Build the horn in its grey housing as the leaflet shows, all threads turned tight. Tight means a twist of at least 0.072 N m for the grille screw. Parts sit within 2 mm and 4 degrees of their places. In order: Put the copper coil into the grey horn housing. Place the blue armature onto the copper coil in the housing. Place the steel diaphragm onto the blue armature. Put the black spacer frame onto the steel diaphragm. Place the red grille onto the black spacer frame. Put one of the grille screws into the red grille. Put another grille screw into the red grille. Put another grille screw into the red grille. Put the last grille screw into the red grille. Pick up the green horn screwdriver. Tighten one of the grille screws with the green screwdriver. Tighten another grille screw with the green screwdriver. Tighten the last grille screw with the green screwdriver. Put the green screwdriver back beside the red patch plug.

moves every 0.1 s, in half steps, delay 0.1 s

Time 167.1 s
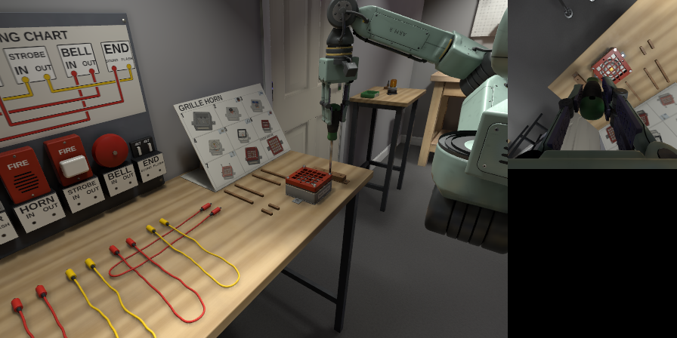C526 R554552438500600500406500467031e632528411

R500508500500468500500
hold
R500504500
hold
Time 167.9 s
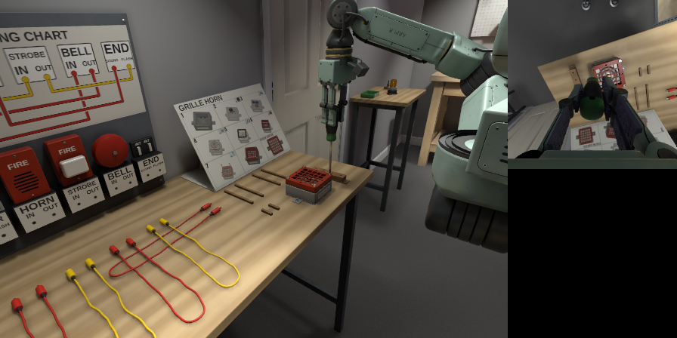C526 R554553438500600500407500464031e633526409

R497504499500624500500e501492493
R497504499500624500500e500498500
R497504499500626500500e499502503
R497504499500624500500e499504503
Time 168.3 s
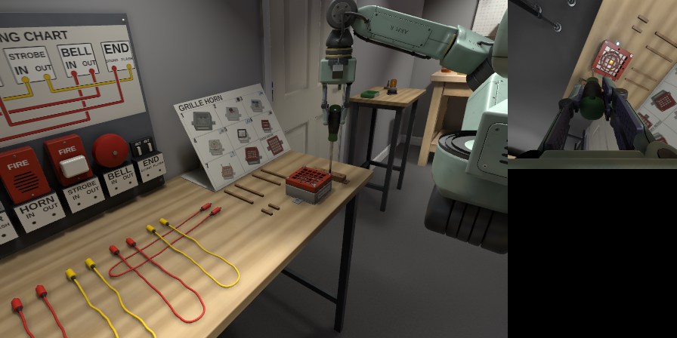C526 R554553438500600500417500556031e633525408

R496504500500624500500e498500501
R496504500500622500500e499502503
R496504501500622500500e499502503
R496504501500624500500e500500500
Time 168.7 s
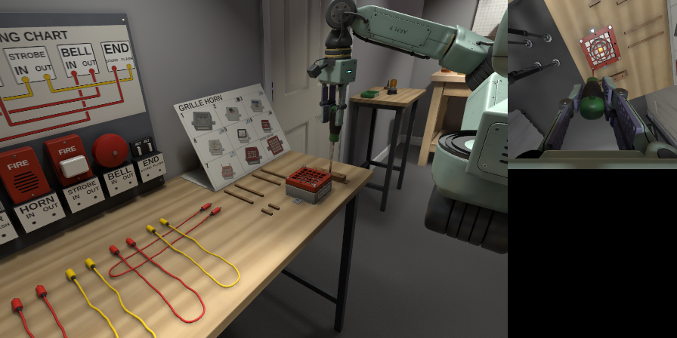C526 R553553437500600500478500597031e632525409

R497504503500624500500e498500501
R497504503500626500500e499502503
R499504503500624500500e501504502
R499504503500622500500e501502502
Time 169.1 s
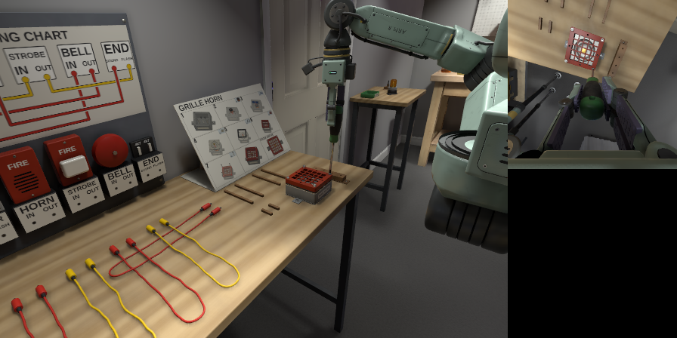C526 R553553438500600500559500580031e632524409

R499504503500622500500e502500499
R500504504500624500500e501498497
R501504504500626500500e502502499
R501504504500626500500e502502499
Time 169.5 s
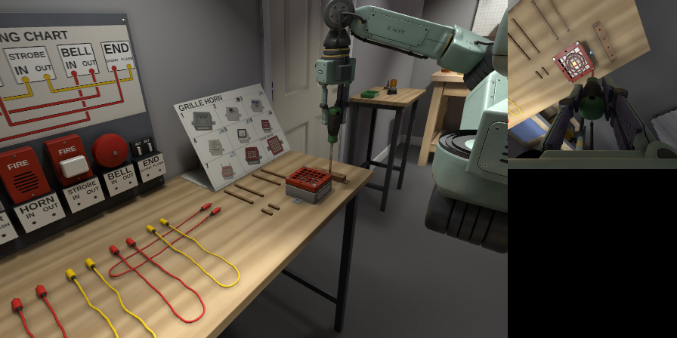C526 R553553438500600500600500508031e632524409

R501504504502624499500e503506501
R501504504502622499500e503504501
R503504503500614500500e504504500
R503500501500576500500
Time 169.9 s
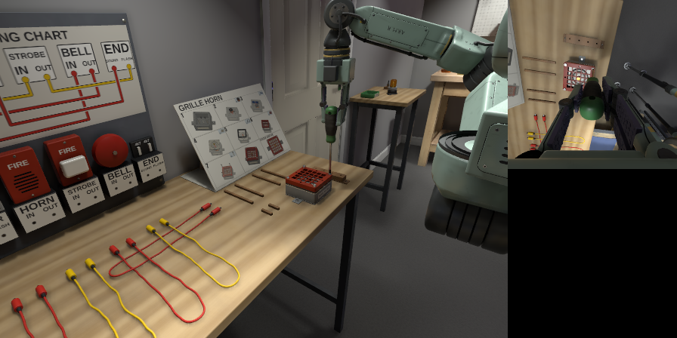C526 R553553439500600500571500430031e632525409

R500496500502524499500
R498496501502460499500e496506506
R498496501502410499500
R497498499500384500500e496522517
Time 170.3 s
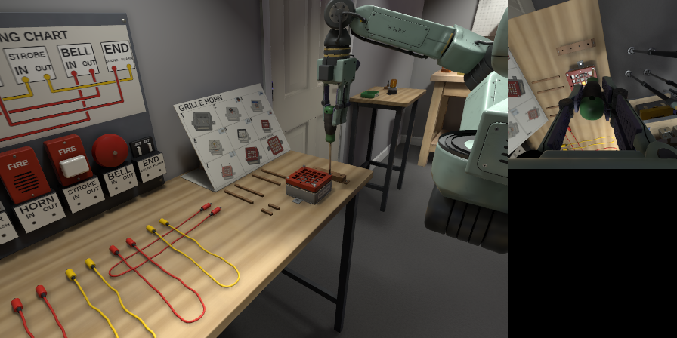C526 R553552439500600500571500429031e631526410

R497500499500380500500e498506505
R499500496500378500500e501504502
R499500496500378500500e502502499
R499500498500380500500e501496497
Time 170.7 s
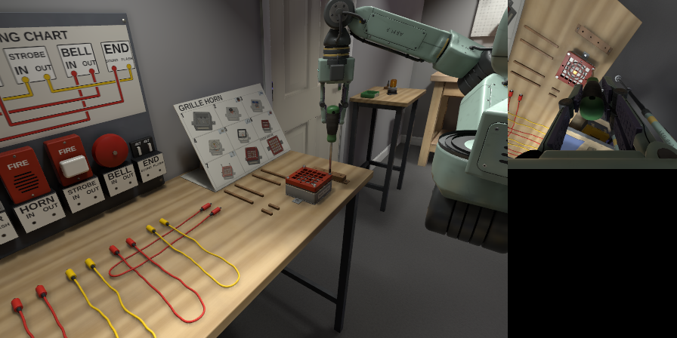C526 R553552438500600500600500506031e631528411

R501500497500378500500e502500499
R501500497500380500500e501504502
R501500497500378500500e502502499
R501500497500378500500e501498497
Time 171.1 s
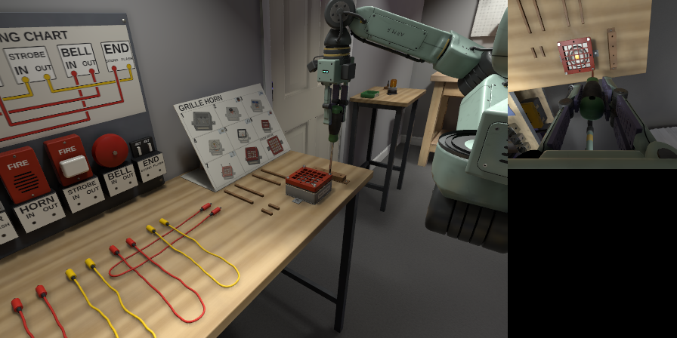C526 R553552438500600500561500579031e631528411

R501500497500380500500e503498497
R502500499500378500500e503498497
R504500499500376500500e503496497
R504498499500380500500e503498497
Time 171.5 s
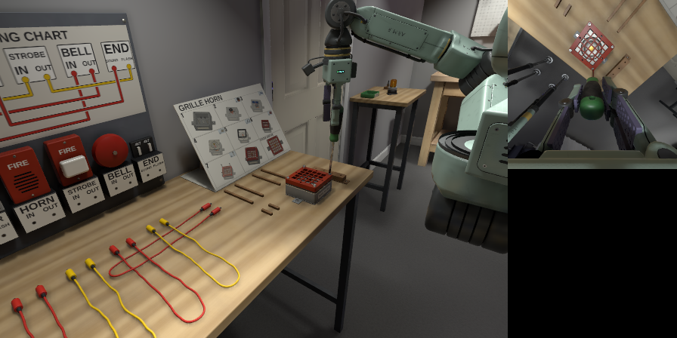C526 R553552438500600500480500598031e632527411

R502498499500378500500e501504502
R503500501500380500500e500502500
R503500503500380500500e502500499
R503500501500380500500e503496497
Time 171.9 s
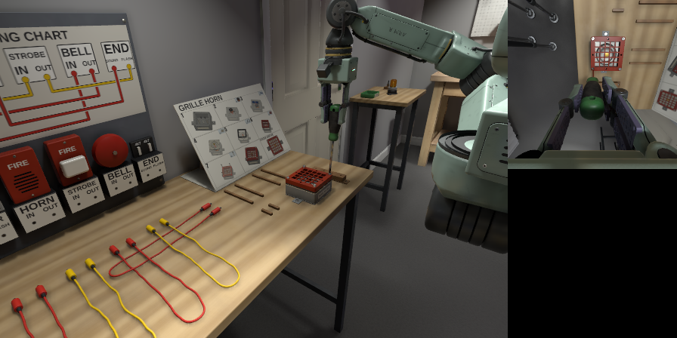C526 R554552438500600500413500549031e632528411

R501500502500378500500e500500500
R501500502500378500500e499498498
R501500504500384500500e497510508
R501502502500426500500e499510507
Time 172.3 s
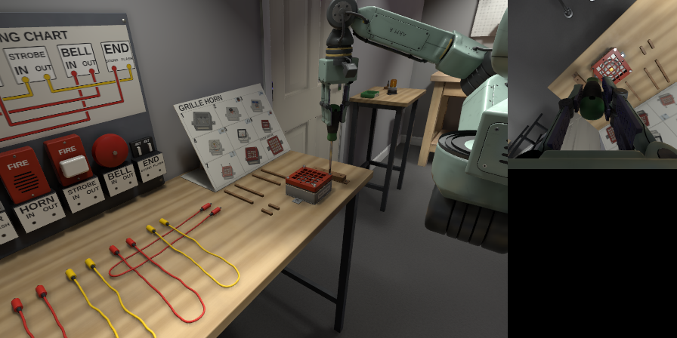C526 R554552438500600500406500467031e632528411

R500508500500470500500e502500499
Re505492491
R500504500
hold
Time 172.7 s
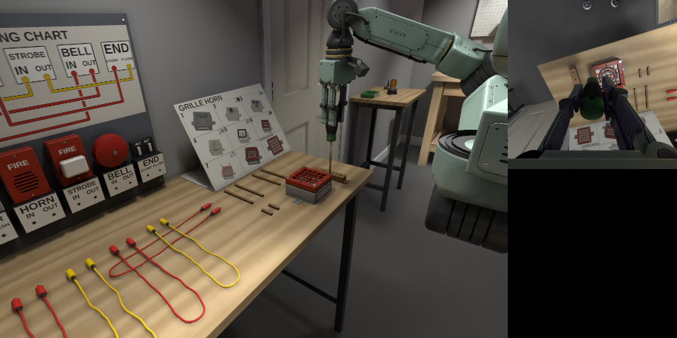C526 R554553438500600500416500446031e633528410

hold
R500504500500550500500
R499504498500600500500e506478483
R499504496500626500500e503488490
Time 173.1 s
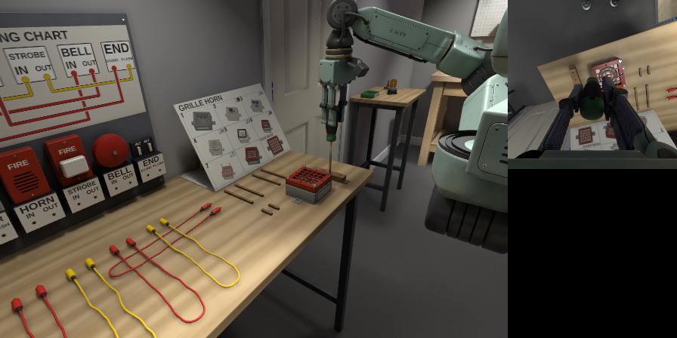C526 R554553438500600500406500465031e633525408

R497504497499626498500e499496498
R497504499500626500500e499502503
R497504499500628500500e500500500
R497504499500628500500e499504503
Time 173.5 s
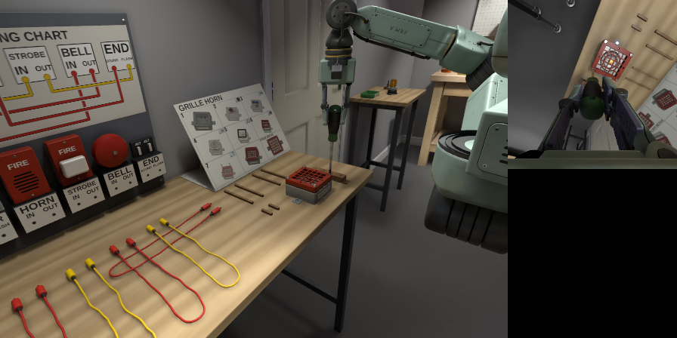C526 R554553438500600500413500550031e633525408

R496504500500626500500e498500501
R496504501500626500500e499502503
R496504501500626500500e498500501
R497504503500628500500e500500500
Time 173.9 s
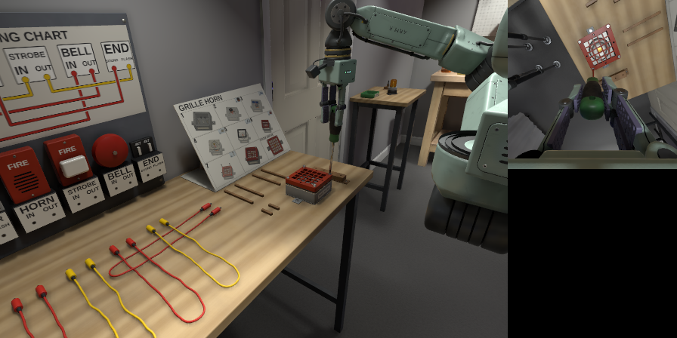C526 R553553438500600500483500599031e632525409

R497504503500626500500e500500500
R497504503500626500500e501502502
R499504503500626500500e501502502
R499504503500626500500e503504501
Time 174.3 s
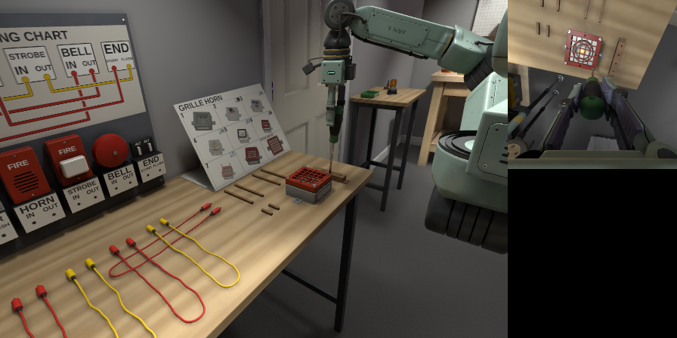C526 R553553438500600500566500576031e632524409

R500504504500628500500e503504501
R500504504500626500500e502500499
R501504504500626500500e503504501
R501504504502628499500e504502499
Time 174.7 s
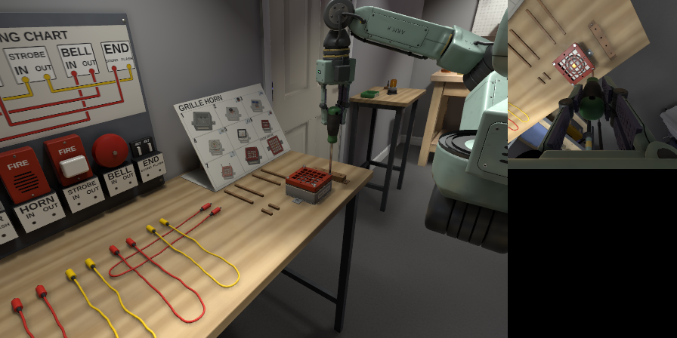C526 R553553439500600500600500498031e632524409

R503506503502628499500e503506501
R503506503500628500500e504502499
R503506501500626500500e505500496
R503506501500628500500e505500496
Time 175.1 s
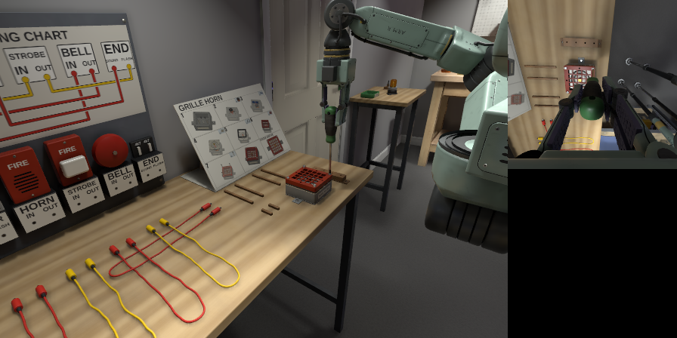C526 R554553439500600500561500421031e632524409

R502506499502618499500e503506501
R503506501500578500500
R501506502500532500500
hold
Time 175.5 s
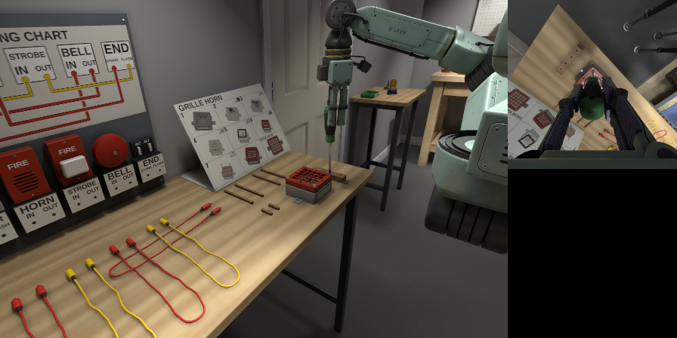C526 R554553439500600500499500400031e633525408

hold
R500500500
R500496500502494499500
R498496501502454499500e496498501
R496496501500410500500
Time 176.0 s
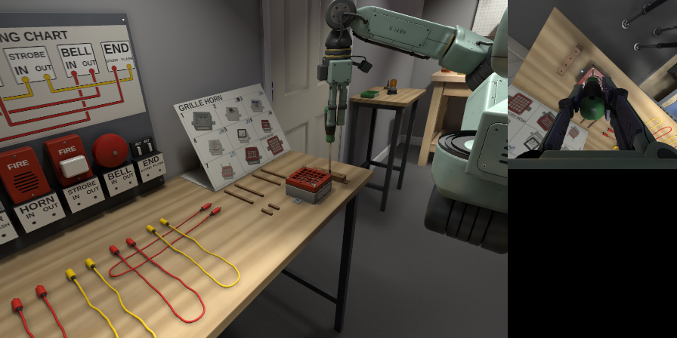C526 R554553439500600500503500400031e632524408

R496498501500384500500e494522517
R498500501500380500500e494516513
R497498499500380500500e499502503
R497500499500378500500e500498500
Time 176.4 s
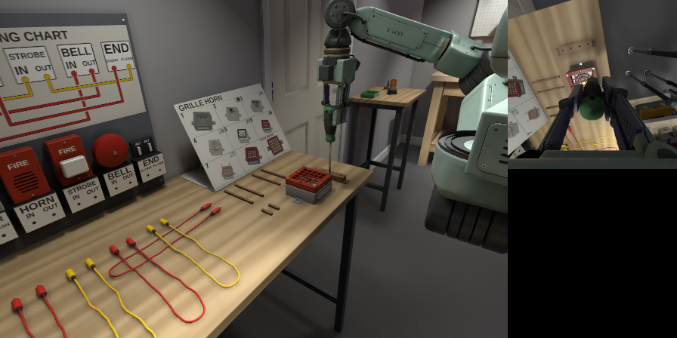C526 R553553439500600500574500432031e631528411

R497500499500378500500e500500500
R499500498500380500500e500502500
R499500496500376500500e501498497
R499500496500378500500e502500499
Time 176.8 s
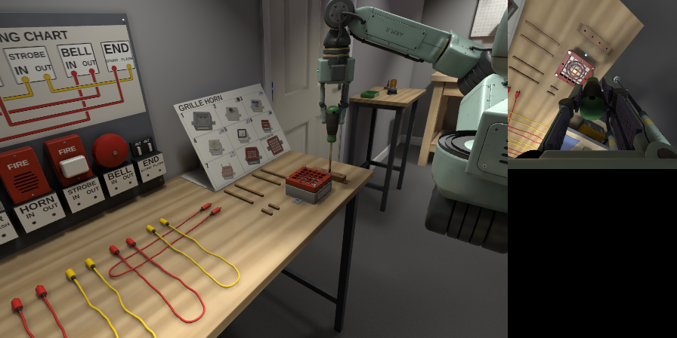C526 R553553439500600500599500511031e631527411

R500500496500378500500e503504501
R501500497500378500500e504500499
R501500497500378500500e504500499
R501498497500378500500e501504502
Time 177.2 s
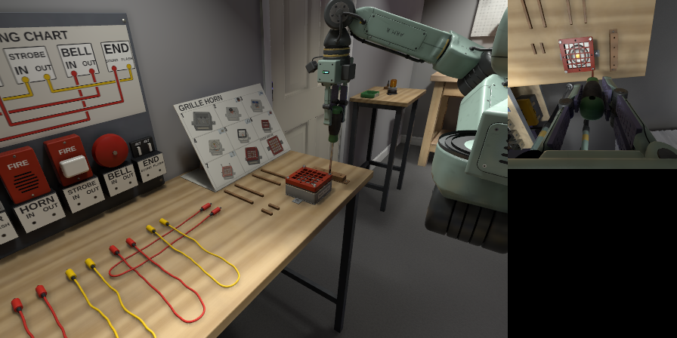C526 R553553438500600500556500583031e631527411

R502500499500378500500e502502499
R504500499498380501500e503500497
R504500499500380500500e503504501
R504500499500378500500e502502499
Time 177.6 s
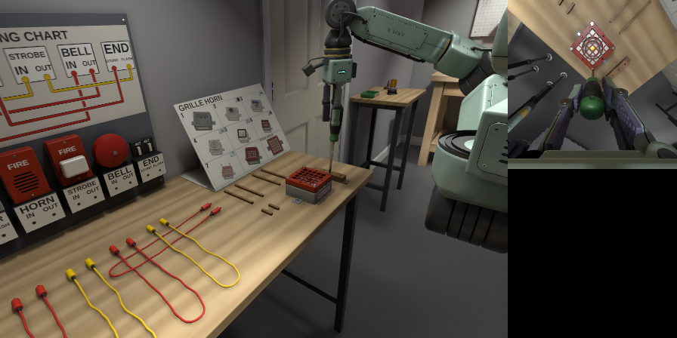C526 R553553438500600500474500596031e632528411

R503500501500380500500e502494495
R503498501500380500500e502494495
R503498501500378500500e501502502
R503500501500384500500e502500499
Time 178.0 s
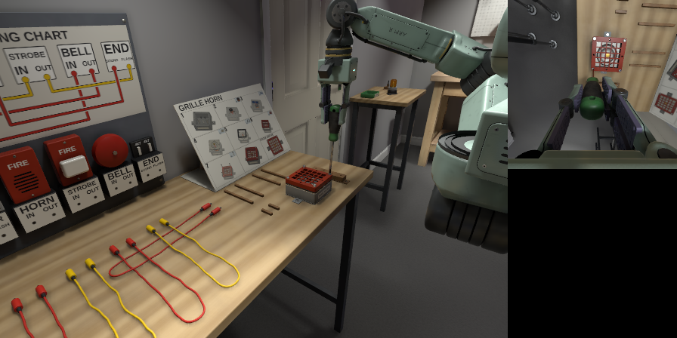C526 R554552438500600500410500544031e632528411

R501506502500424500500
R501508502500468500500
R500506500
Re503498497
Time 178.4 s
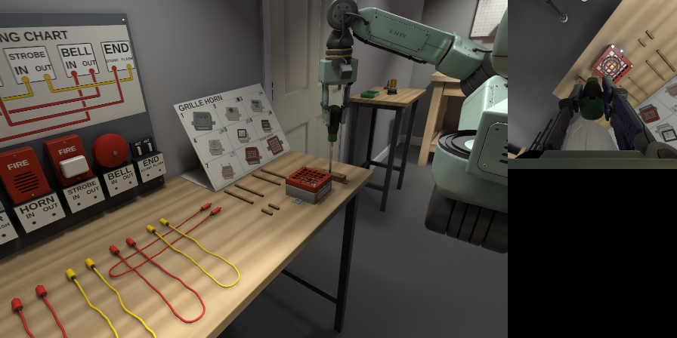C526 R554553438500600500400500501031e632529411

hold
hold
R498504501500548500500
R497504499500596500500e504476483
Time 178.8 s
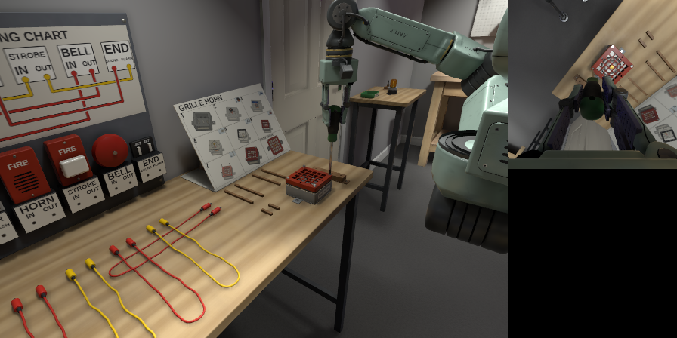C526 R554553438500600500400500503031e633527410

R497504499500622500500e502484488
R497504499500624500500e501498497
R496504501500622500500e498500501
R496504500500622500500e499502503
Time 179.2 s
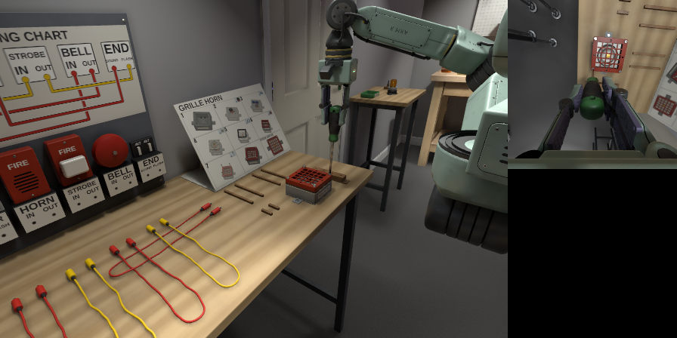C526 R554553438500600500443500582031e633525408

R496504501500622500500e498500501
R496504501500624500500e500498500
R497504503500624500500e500500500
R496506501500624500500e501502502
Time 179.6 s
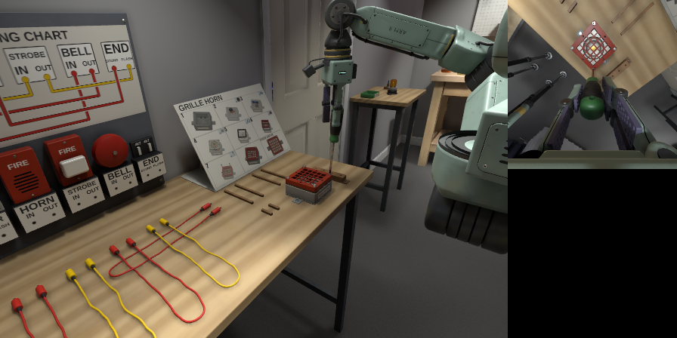C526 R553553438500600500514500599031e632524409

R499506503500622500500e501506502
R499506503500624500500e501504502
R500506504500622500500e500502500
R500506504500622500500e500500500
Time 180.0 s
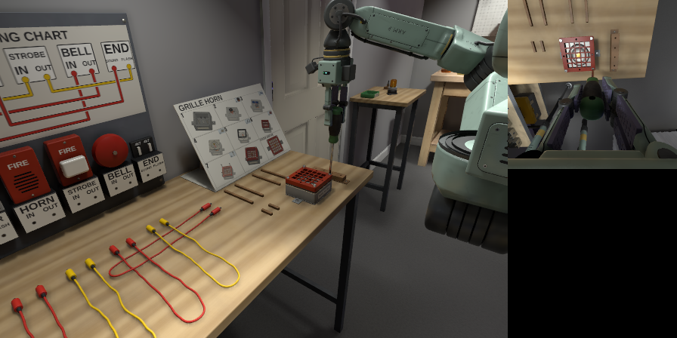C526 R553553438500600500584500554031e632524409

R500506504500622500500e503504501
R501506504500624500500e502502499
R501506504502624499500e504500499
R500500500500490500500e500500500
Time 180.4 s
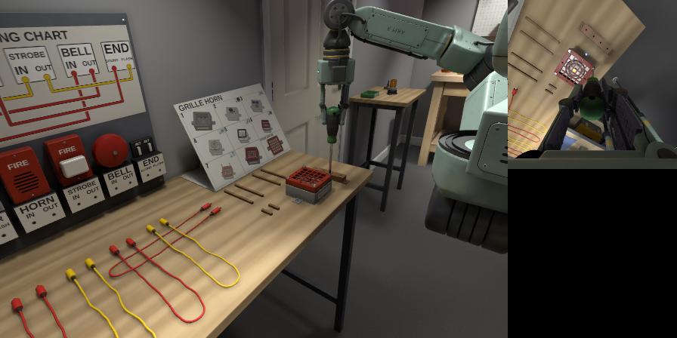C526 R553553439500600500596500473031e632524409

hold
hold
hold
hold
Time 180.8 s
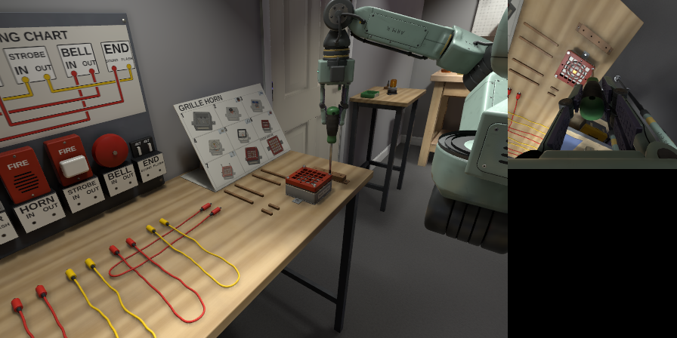C526 R553553439500600499599500488031e632524409

R500496500500508500500e497502503
R498490501500510500500e494504507
R498486501500486500500e491512514
R496486501500454500500e487518520
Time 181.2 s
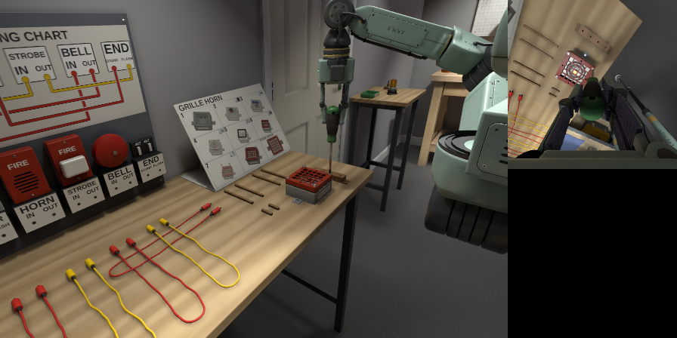C526 R553552439500600500599500484031e631525410

R490488506500422500500e482514520
R484488513500400500500e479498513
R480492514500390500500e477496512
R480496514500390500500e478496511
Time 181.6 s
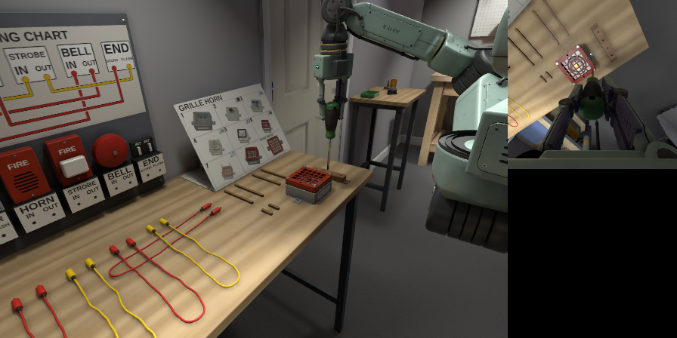C526 R551549441500600499591500541031e627526413

R478500515501386502500e480498510
R479500517501388502500e481500512
R481500516501388502500e481496507
R481500516500386500500e477504513
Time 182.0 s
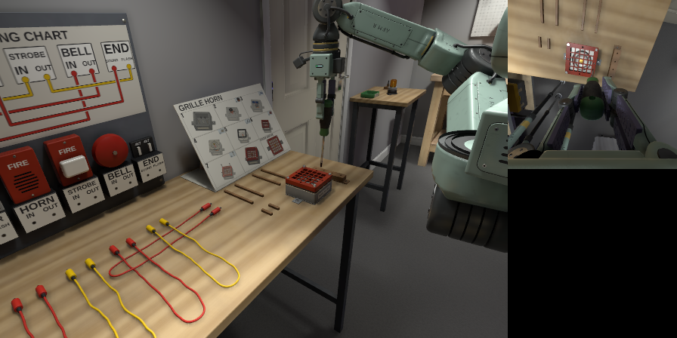C526 R546549444500600500534500594031e622526416

R481500516500390500500e478500511
R480500519501388502500e478508515
R481500518501390502500e481498507
R481502518500388500500e477508513
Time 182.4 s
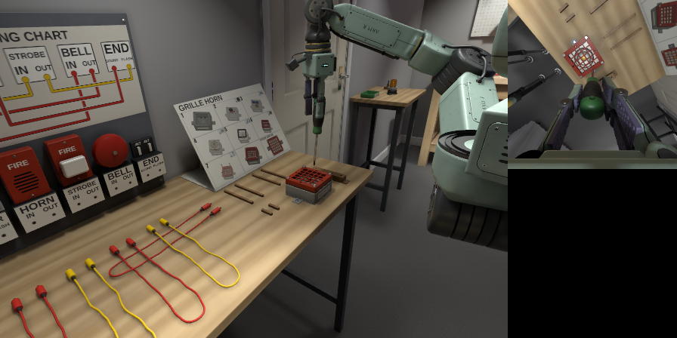C526 R542549447500600500458500591031e618527418

R481500518502388499500e479496506
R480502519503392501500e478504511
R484502515501412502500e483500507
R489506511500440500500e491492499
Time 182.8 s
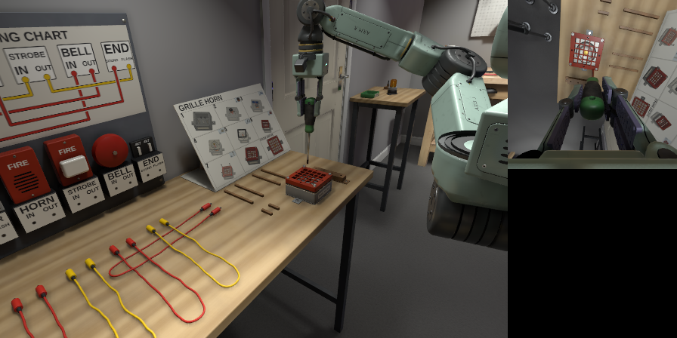C526 R538550451500600500407500536031e614528420

R496504506500468500500e498486494
hold
R500500500
hold
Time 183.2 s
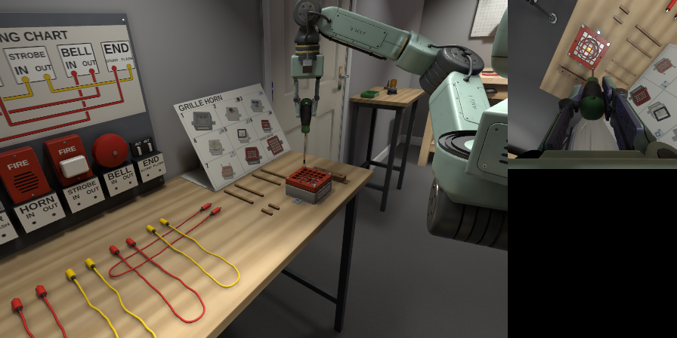C526 R537550452500600500401500516031e613526420

hold
hold
R501504502
R499510503
R499512503
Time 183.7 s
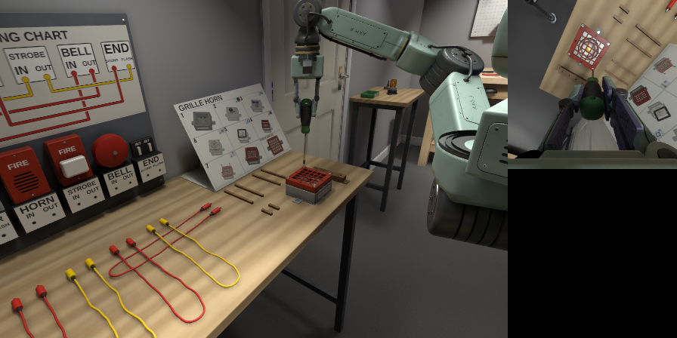C526 R537551453500600500401500517031e614526420

R500510500500508500500
R497506499500548500500
R497504499500594500500
R496504500500620500500
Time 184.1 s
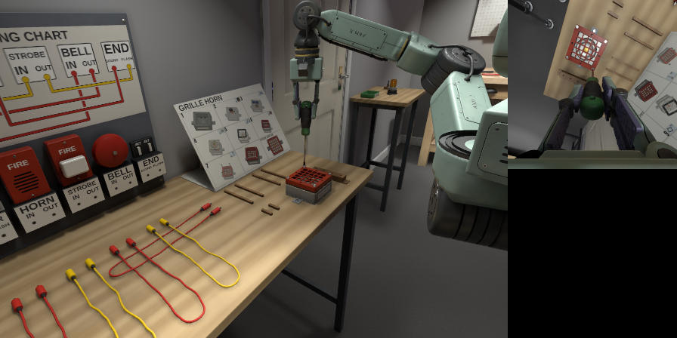C526 R537552452500600500412500547031e614524418

R496504500501626502500e503472481
R496504500500628500500e503480486
R496504501500624500500e500498500
R496504501501624502500e500500500
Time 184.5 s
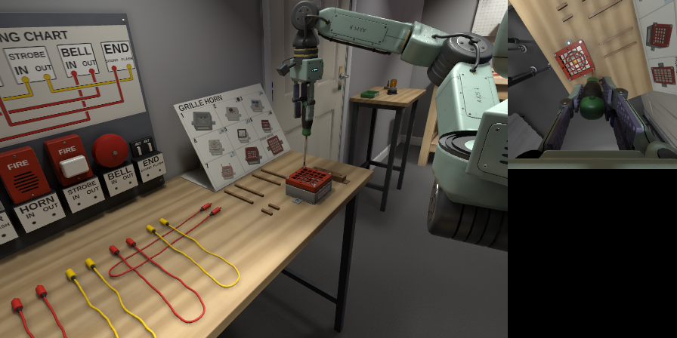C526 R536552452501600500490500600031e614520416

R497504503501628502500e499504503
R497504503501630502500e500500500
R498504505501630502500e497500503
R498504505501628502500e499502503
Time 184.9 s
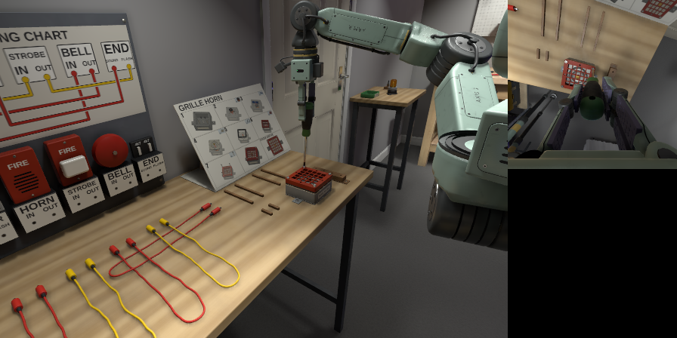C526 R536553453500600500563500577031e613519416

R498504505501628502500e500498500
R500504504500626500500e501502502
R500504504502628499500e502500499
R501504504503628501500e502502499
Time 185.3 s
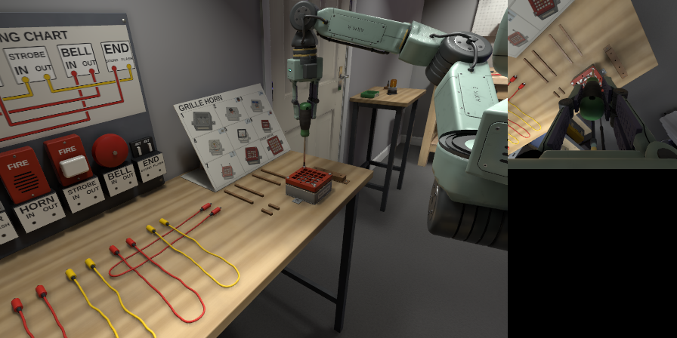C526 R536553453501600499600499499031e613519416

R501504504503626501500e504504500
R501502504503628501500e506500498
R501502502500618500500e503504503
R501498502503580501500e501508504
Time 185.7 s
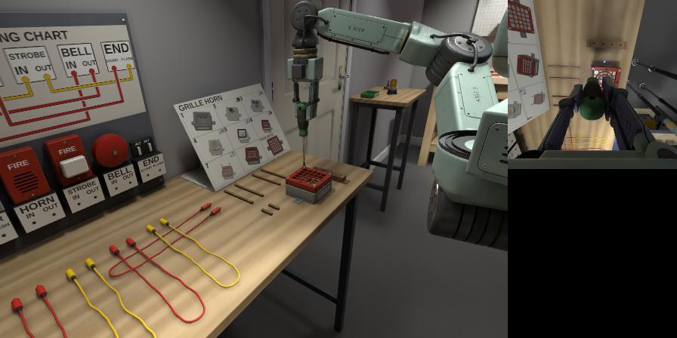C526 R537553454500600499564499423031e613520416

R500494500503526501500
R498494501501458502500
R498494501501408502500
R497498499500382500500e494524517
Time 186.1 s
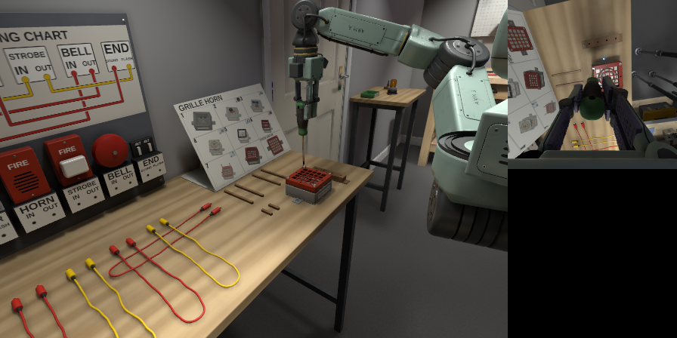C526 R536552454500600500582500443031e613523418

R497500499500380500500
R497500497500378500500
R497502499500380500500e496518510
R499500498500380500500e499506503
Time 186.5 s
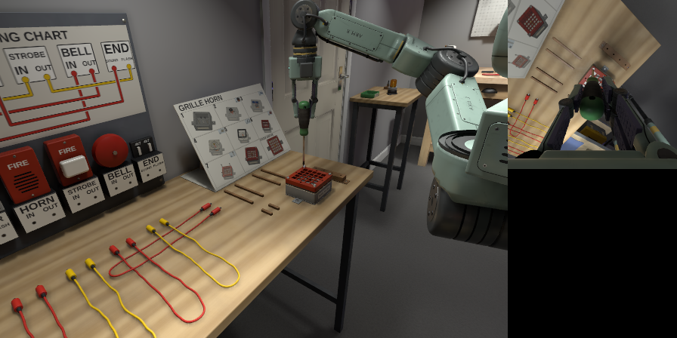C526 R536552453500600500599500515031e612528421

R500498496500378500500e501498497
R500500496500378500500e502502499
R501500497500378500500e504498499
R501500497500380500500e504502500
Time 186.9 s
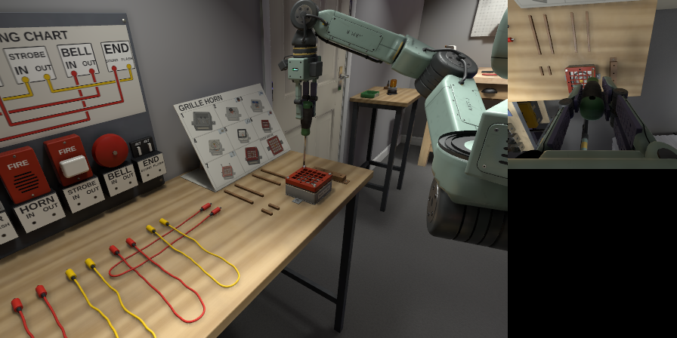C526 R536552453500600500554500584031e612528421

R501498497501378502500e506498498
R501500497500378500500e504502499
R504500499500380500500e503498497
R504500499500378500500e502502499
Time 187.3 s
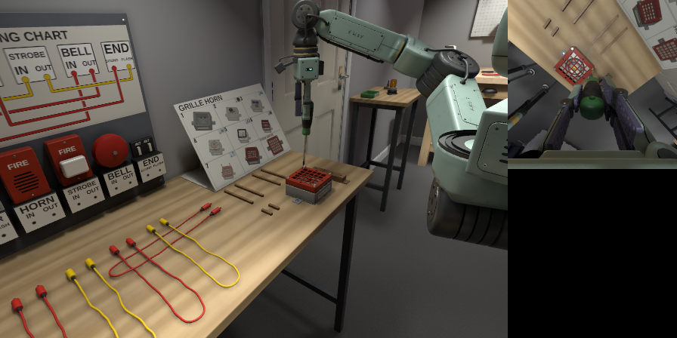C526 R536552452500600500472500596031e612528421

R504498500500376500500e505494496
R503498501500378500500e501502502
R503500501500380500500e503496497
R501500502500380500500e501506502
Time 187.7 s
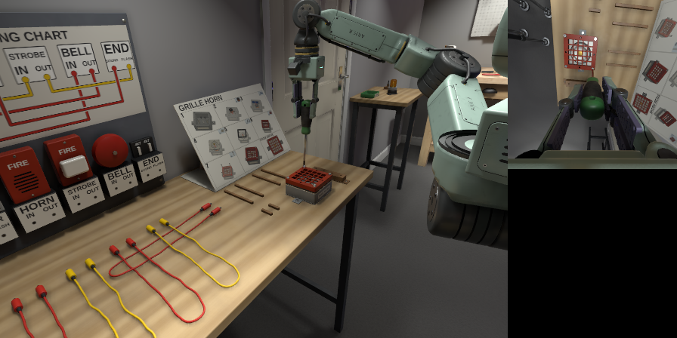C526 R537552452500600500409500541031e613528421

R503498503500380500500e501498497
R501500504500378500500e499504503
R501502504500386500500e499504503
R498504501500424500500
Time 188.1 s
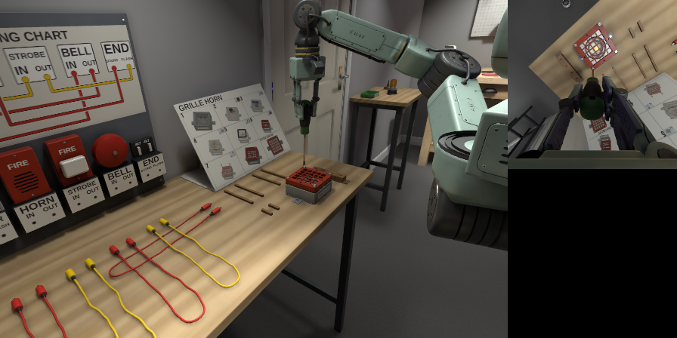C526 R537552453500600500409500460031e613529421

R500508500500470500500
hold
hold
hold
